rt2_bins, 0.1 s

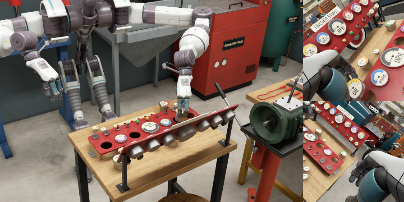R 615 -354 1070, 0 0 -100, 94 34 0, 35, tips 21 30 153, 33 86 155, 9 86 154. L 779 213 932, 2 0 -100, -92 40 -2, 50, tips 21 -22 153, 34 -92 155, 9 -93 154. Base. Camera 1916 -585 1806, -75 42 -51, 47 88 3

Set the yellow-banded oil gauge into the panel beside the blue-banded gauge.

0 128 128 128 128 128 128 180 128 128 128 128 128 128 128 128 128 124 128 126 128 128 136 180 128 128 128 128 128 128 128 128 128 128 128 128
